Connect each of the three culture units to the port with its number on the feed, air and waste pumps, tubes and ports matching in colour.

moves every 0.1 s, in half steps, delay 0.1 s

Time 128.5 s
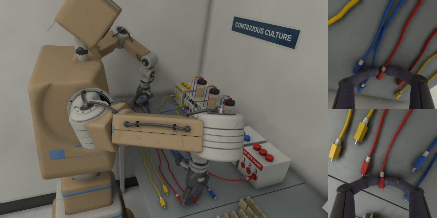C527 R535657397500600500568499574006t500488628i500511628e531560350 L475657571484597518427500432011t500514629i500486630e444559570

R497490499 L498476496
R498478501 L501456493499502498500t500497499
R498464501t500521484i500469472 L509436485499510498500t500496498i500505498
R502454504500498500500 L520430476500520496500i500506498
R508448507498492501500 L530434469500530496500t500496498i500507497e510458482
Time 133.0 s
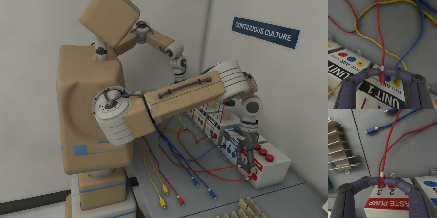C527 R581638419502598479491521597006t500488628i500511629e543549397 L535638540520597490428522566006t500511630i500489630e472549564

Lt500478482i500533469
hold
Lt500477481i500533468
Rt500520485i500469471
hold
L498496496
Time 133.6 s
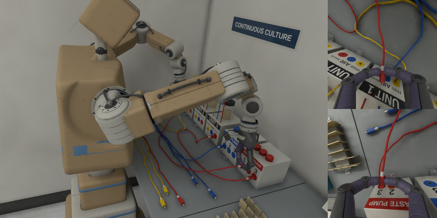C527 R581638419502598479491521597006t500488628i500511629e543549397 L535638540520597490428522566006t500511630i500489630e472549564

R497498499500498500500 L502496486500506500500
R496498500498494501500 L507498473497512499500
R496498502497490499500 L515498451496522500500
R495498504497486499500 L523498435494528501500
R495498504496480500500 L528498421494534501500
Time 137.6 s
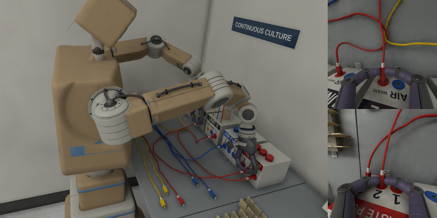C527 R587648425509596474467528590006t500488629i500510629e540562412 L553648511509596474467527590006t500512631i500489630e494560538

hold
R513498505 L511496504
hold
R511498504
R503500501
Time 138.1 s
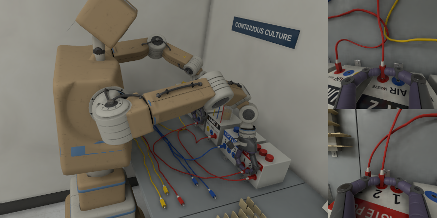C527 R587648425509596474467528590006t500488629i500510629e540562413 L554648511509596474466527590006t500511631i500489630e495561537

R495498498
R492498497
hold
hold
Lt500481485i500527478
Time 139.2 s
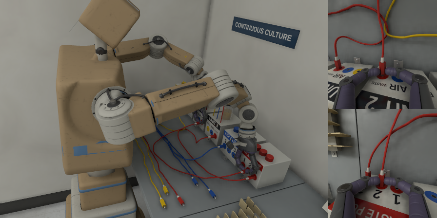C527 R587648425510596474467528590006t500488629i500510629e541559410 L556648512510596475466527590011t500515631i500487630e494560538

Lt500501500
L492498497
L477498493t500499500
L462500489
L465500490
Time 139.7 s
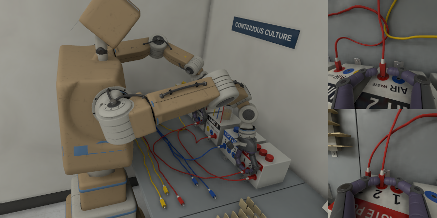C527 R587648425510596474467528590006t500488629i500511629e541559409 L554648511510596474466527590019t500518630i500483630e494560539

L478500495
L490500498
hold
hold
hold
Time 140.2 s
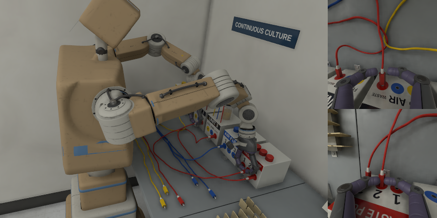C527 R587648425510596474467528590006t500488629i500511629e541559409 L550649510509596474466527590019t500518630i500483630e492559542

hold
hold
L496498500
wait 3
Lt500495500i500505500
hold
Li500505500
Lt500497500i500505500
Lt500497500i500505500
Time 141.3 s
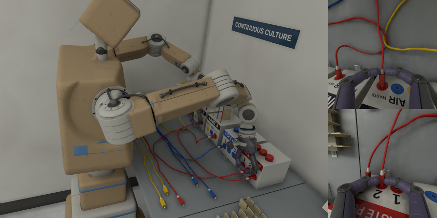C527 R587648425510596474467528590006t500488629i500511629e541559409 L550649510509596474466527590009t500513630i500488630e492559543

Lt500497500i500505500
Lt500496500i500505500
Lt500501500i500501500
Lt500494495i500511492
Lt500489491i500519485
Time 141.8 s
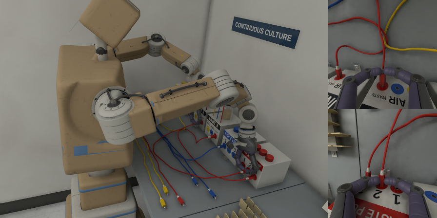C527 R587648425510596474467528590006t500488629i500511629e541559409 L550649510509596474466527590003t500511630i500492631e492559543

Lt500487491i500520485
Lt500489494i500518488
hold
hold
Lt500489493
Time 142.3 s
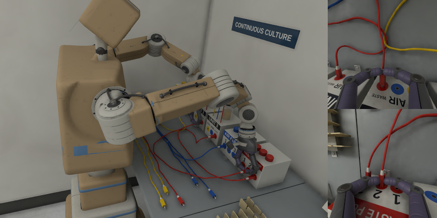C527 R587648425510596474467528590006t500488629i500511629e541559409 L550649510509596474466527590000t500509629i500492631e492559543

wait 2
L498492501t500488492i500521486
L500486500t500485490i500524482
L504488500t500483487i500527478
L510490502t500481485i500529475
L513492505t500480485i500529474
L516492506t500480484i500530473
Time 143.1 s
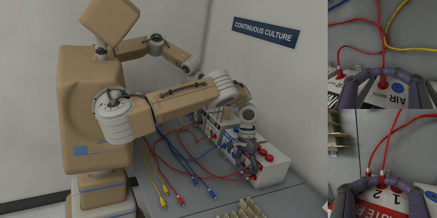C527 R587648425510596474467528590006t500488629i500511629e541559410 L550648510508596474466527590000t500509630i500493631e492559542

L517492508t500479484i500531472
L519492509t500479483i500531471
L519492509t500478482i500532470
L520492511t500477481i500533468
L523490512
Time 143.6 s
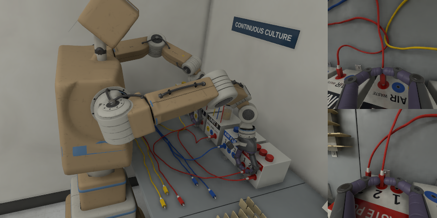C527 R587648425510596474467528590006t500488629i500511629e541560410 L550648510507596474466527590000t500509631i500493632e493559540

hold
Lt500476480i500534466
hold
Lt500476478i500535464
hold
L517492508t500475477i500536462
L503492503
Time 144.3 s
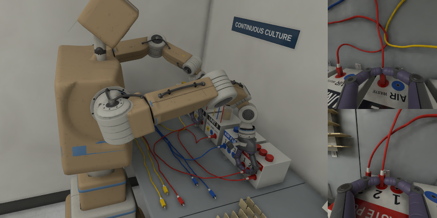C527 R587648425510596474467528590006t500488629i500511629e541560410 L551648510507596474466527590000t500509631i500493632e493560540

L493492499
L490492498
hold
hold
hold
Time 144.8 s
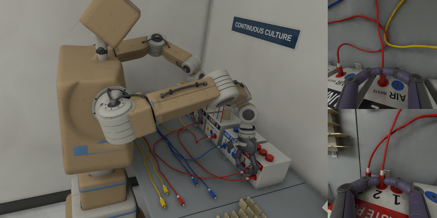C527 R587648425510596474467528590006t500488629i500511629e541559409 L551648510509596474466527590000t500508631i500492633e492559542

Rt500516488i500474480 Lt500475477i500536462
Rt500506496i500490494 Lt500482485i500528474
Rt500499500i500501500 Lt500499496i500507491
Rt500497500i500503500 Lt500510499i500490497
Rt500495500i500505500 Lt500513500i500486498
Rt500492501i500510501 Lt500512500i500485500
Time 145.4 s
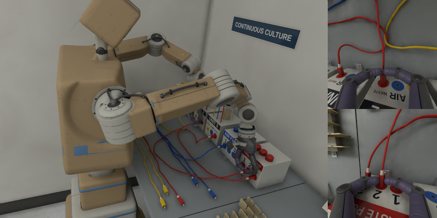C527 R587648425510596474467528590010t500485629i500512629e541559409 L550647510509596474466527590007t500514630i500490629e492558542

Rt500494501i500507501 Lt500505500i500493501
Rt500497501
Lt500499500i500501501
Rt500501500
R495494498 L496494500
R492480501 L493480503
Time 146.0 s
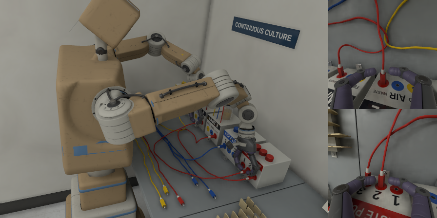C527 R587649425510596474467528590024t500479630i500519630e541559409 L550647510509596474466527590025t500521630i500480631e492558542

R487464506 L487464510
R479452503503510501500 L473452523503492497500e477464526
R472452497503520503500 L461454535505482496500e462460543
R470464487505530502500 L450466545506472495500
R469482479505534502500 L444484551509466496500
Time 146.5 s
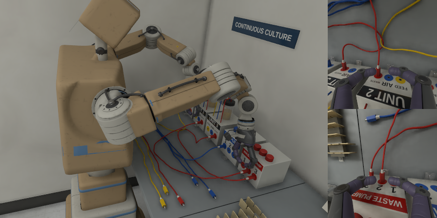C527 R583640426507597475475526593023t500480630i500519630e540553408 L545639516514596478460526588024t500521630i500480631e486551548

R470490476507538501500 L442494552511464495500
R469494475507538501500 L442496552514464496500
R469494475507538501500e508488459 L442496552514464496500
R469494475507538501500e504484456 L443498554512462497500
R470494476506538499500e504488456 L445498553513464499500
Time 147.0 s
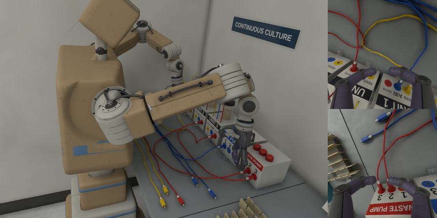C527 R576638420499598480506520598023t500480630i500519630e543550396 L531638530523597493435521573024t500521630i500480631e474548562

R470498478508538499500e506498451 L443498554513464501500
R471498476508538499500e505496452 L443496554513464501500
R470498476506536499500e499490454 L444498551513464501500
R470496476506538499500 L445498553515464500500
R470498476507538497500 L443498554514464502500
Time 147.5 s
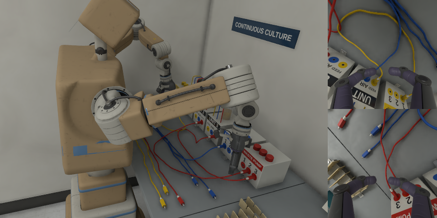C527 R568638415495599487538514591023t500480630i500519630e544547383 L517638544523597511415514550024t500521630i500480631e465546568

R470500476507538497500 L443498554514464502500e486492504
R470504476505538498500 L443498554514462502500e488490503
R470508476505538498500 L443498554513464505500
R470512478505538496500 L446500555513464505500
R469518479506538495500 L442508557514464507500
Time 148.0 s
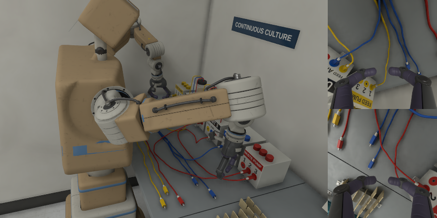C527 R561639409495600495567507574023t500480630i500519630e544548369 L502638559514595528403508522024t500521630i500480631e460544570

R469520479505536496500 L444514556514464507500
R470522476505536496500 L444524556512464508500
R471520480504536494500 L448530554512466508500
R477516484502528495500 L458526543510472507500
R482512489501520497500 L467520530507480506500e505512502
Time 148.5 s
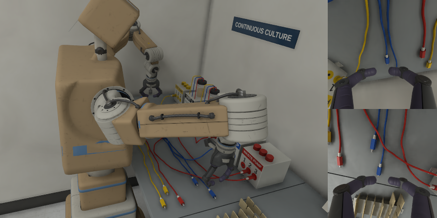C527 R554645404499600500587501550023t500480630i500519630e543553358 L489644573498592540400501492024t500521630i500480631e459548573

R490506492502512499500 L482510515503490503500
hold
R499496498
hold
hold
hold
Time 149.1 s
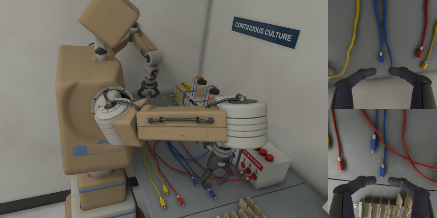C527 R553646403500600500590500543023t500480630i500519630e542555355 L486646576494591542401500486024t500521630i500480631e459550573

hold
L500498500
hold
L499498498
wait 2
R497514503500506500500e506502513 L500512500
R496530506499510498500 L500530500499502498500
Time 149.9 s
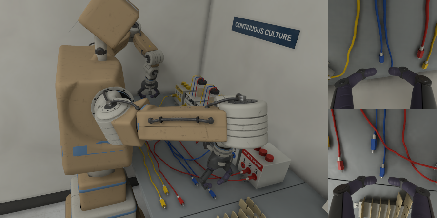C527 R553646403500600500590500543023t500480630i500519630e542555355 L486646576494591542401500486024t500521630i500480631e459550573

R496540506499510498500 L501540502
R497540503500508500500 L498542501501502497500
R496536502 L497536499502502499500
R497530499 L497528499
R497516499 L499514498
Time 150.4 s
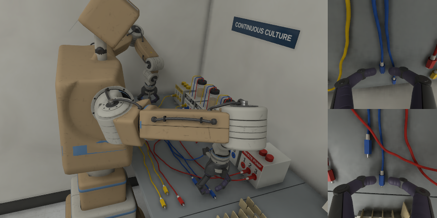C527 R553655404500600500593500537023t500480630i500519630e544559358 L486655576495590542401500487024t500521630i500480631e462556573

hold
Lt500500501
Ri500501501
Rt500504501i500496501 Lt500496501i500505500
hold
Rt500504501i500496501 Lt500501500i500505500
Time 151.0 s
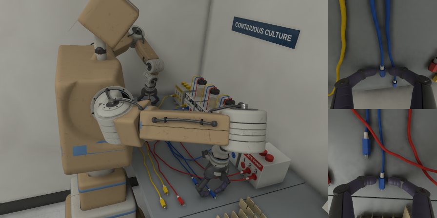C527 R553657404500600500593500537022t500481629i500519630e545561359 L486657576494590542401500488022t500520629i500481630e463557573

Rt500503500i500495500 Li500505500
Ri500495500 Lt500502501i500505500
Rt500503500i500495500 Li500504500
Rt500502498i500494497 Li500504500
Rt500512492i500481487 Li500504500
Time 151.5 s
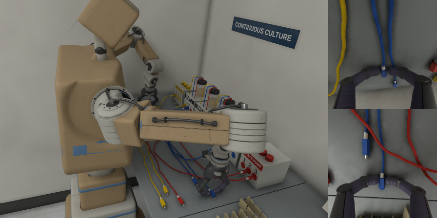C527 R553657404500600500593500537011t500485630i500513630e545561359 L486657576494590542401500488015t500520629i500489630e463557573

Rt500519485i500471475 Li500504500
Rt500521484i500469473 Li500504500
R497498499t500522485i500469475 Lt500498501i500501500
Lt500488496i500514491
Ri500469474 L497502499t500479489i500526479
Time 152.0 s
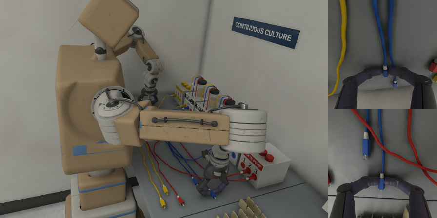C527 R553657404500600500593500537006t500488627i500511628e545561359 L486657576495590542401500488011t500520629i500493631e463557573

Ri500468473 Lt500481490i500524481
hold
Lt500481489i500525480
Li500526480
Lt500480488i500527479
hold
Lt500479487i500528477
R497498499 L499500498
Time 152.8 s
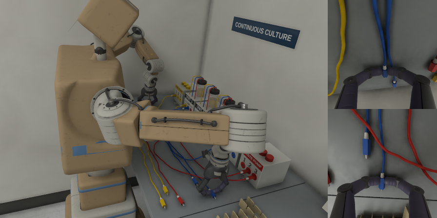C527 R553657404500600500593500537006t500488628i500511629e545561359 L486657576494590542401500488007t500517629i500493630e463557573

R498482501 L501484497t500478486i500529475
R498462505500498500500 L502464495499500498500t500478485i500530474
R500440515501490497500 L507440486498506496500t500478485i500531473
R502432523501482497500 L517428475497512497500t500481487i500528477
R506436532502472495500 L531426462494522496500t500484490i500524483e490450487
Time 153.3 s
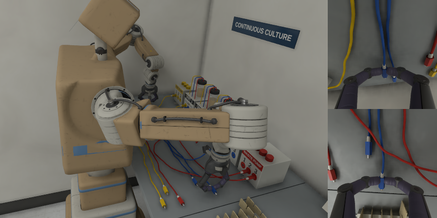C527 R553651406500600500592500539006t500488629i500510630e544557358 L487651575496591542401501489006t500516630i500493631e461553573

R511452539504464494500t500521484i500468471e497466528 L544440452490530493500i500523483e493456485
R512462541504460494500 L550456445489536494500
R512468541504460494500 L550476445487536495500t500487492i500520486
R512478541504460494500 L549490447487536495500
R512486541505460496500 L550494447487538495500
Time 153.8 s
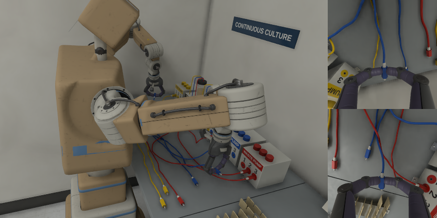C527 R556639415505600504576494565006t500488629i500510630e543549364 L498638563510594533401505514006t500515630i500493631e459544571

R512494541506460495500 L550496447487538495500
R512496541506462495500 L550498447485536496500
R512498541507462497500 L549498447486536498500
R512498541507460497500 L549498447486536498500e519504489
R514498540507460497500 L549496447487536499500
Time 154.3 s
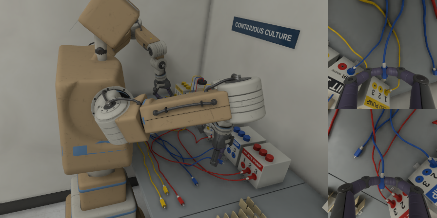C527 R559638426506599510549488586006t500488629i500510630e544549370 L512638550521596517411512544006t500516630i500493631e462546570

R513498538507460497500 L550496447487536499500t500486492i500522484
R512498541507460497500e503502527 L551496448485538500500
R512498541508462499500e502498528 L549498449485536500500t500487492i500520485
R514498540508462499500 L549498449487536501500
R514498540508460499500 L549498447488536503500
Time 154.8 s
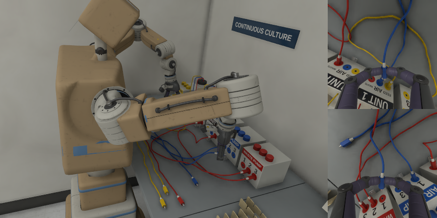C527 R563638437503598518516482597006t500488629i500510630e545549376 L525638536523597498429518568006t500516630i500493631e468547566

R513498538508460499500 L549498447488536503500
R512500541507460501500 L549498449486536504500
R514500540507462501500 L549500449486536504500
R513500538507464501500 L547498453489534505500
R510498531506470499500 L537500461493528503500
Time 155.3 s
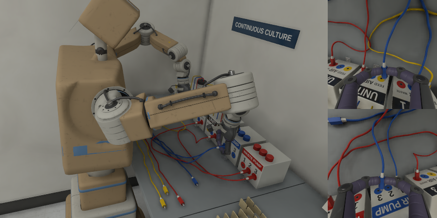C527 R566638448495597524482476595006t500488629i500510630e545551385 L539638523516597481453525585006t500516630i500493631e479550557

R505498520504478500500 L524498471495520502500
R500498511 L510498484
R499496503502496499500
L498498501499500498500
R497496499
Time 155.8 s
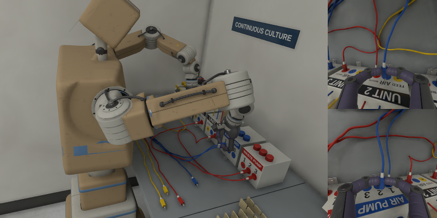C527 R568639453490596526466473590006t500488629i500510630e545552390 L545638517510596474466527590006t500516630i500493631e486552550

hold
hold
Ri500468470
hold
L496498500
hold
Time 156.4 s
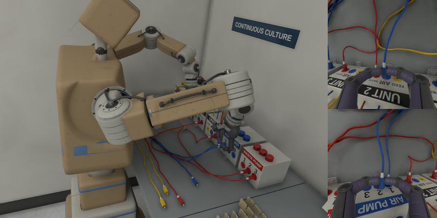C527 R568638453491596526466472590005t500488629i500510630e545552390 L545638517510596474466528590006t500516630i500493631e486552550

hold
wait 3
R500510500 L499508498501500502500
R500524500 L502520499
R503538501 L505534498e517520484
R505542502 L510538498
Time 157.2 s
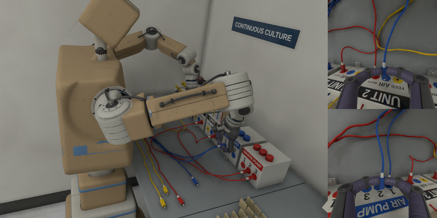C527 R568641453490596526466472590005t500488629i500510630e545553390 L545641517509596474466527590006t500516630i500493631e487553550

R511536504 L513532501
R515520504 L515518504
R516508506 L516506506
R514500507 L515500504
R511498506 L513496505
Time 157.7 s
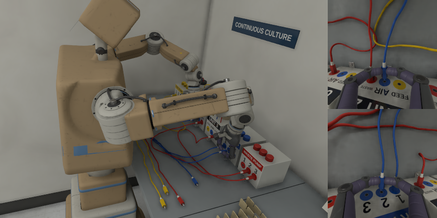C527 R572649455490596526466472590005t500488629i500510630e546559394 L549648518509596474466527590006t500516630i500493631e490558546

R511498504 L511496506i500522482
R513498505 L513498505t500484490i500525478
R516498506 L516498506t500482488i500528475
R518498505 L516498506t500479486i500530471
R518496505 L517498508t500477484i500533467
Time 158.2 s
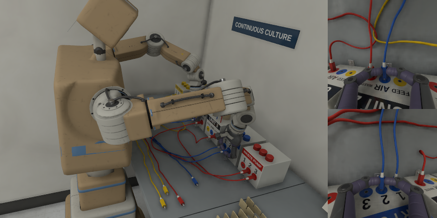C527 R573649455490596526466472590005t500488629i500510630e546560397 L551648518509596474466527590006t500515630i500493631e492559543

R519496507 L519498509t500475480i500534464
R521496508 L521496508
R521498508 L522496510i500535465
R521498508
L516496506
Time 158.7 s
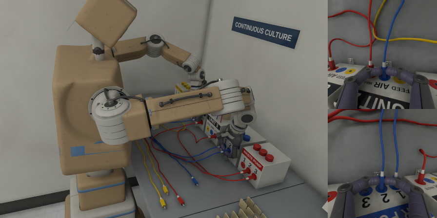C527 R574649456490596526466473590006t500488629i500510630e545561399 L552648519509596474466527590005t500515630i500493631e493560542

hold
hold
L503496503
L495496498
L492498497
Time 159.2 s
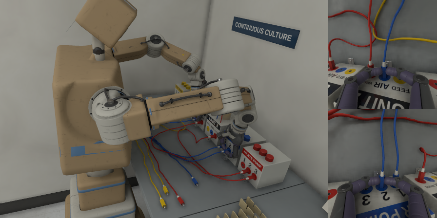C527 R575649456490596526466472590006t500488629i500510630e545561399 L552648519510596474466527590005t500515630i500493632e492560542

Lt500477481i500533466
hold
Lt500476480i500534464
Rt500517488i500474480
Rt500506496i500489494
Rt500499500i500500501
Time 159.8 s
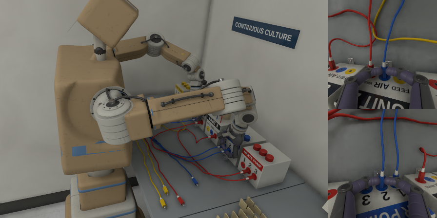C527 R575649456490596526466472590006t500488629i500510630e545561399 L552648518510596475466527590005t500515630i500493632e492559543

Rt500497500i500503500
Rt500495500i500505500
Rt500494501i500507501
Rt500495502i500507501
Rt500496502i500506501
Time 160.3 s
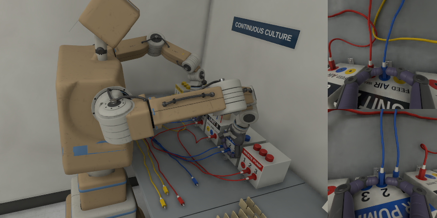C527 R577649457491596526466473590015t500483628i500515630e545561399 L552648519510596474466527590005t500515630i500493632e491559544

R496498495
R477496488i500505502
R460496481499500503500
R461498482t500502500
R475500489t500503500i500501501
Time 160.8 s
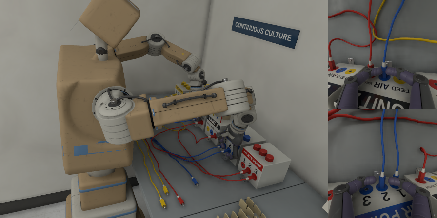C527 R574649455491596526467473590025t500479630i500520631e546560395 L552648519510596474466527590005t500515630i500493632e491559544

Ri500498500
Ri500497499
Ri500497499
hold
Rt500504500i500495500
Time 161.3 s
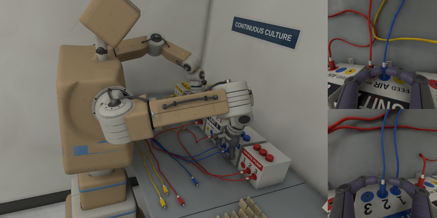C527 R571649454490596526467473590020t500482630i500519631e546559393 L552648519510596474466527590005t500515630i500493632e491559544

Ri500495500
Rt500504500i500495500
Rt500503500i500495500
Rt500503500i500495500
Rt500503499i500495500
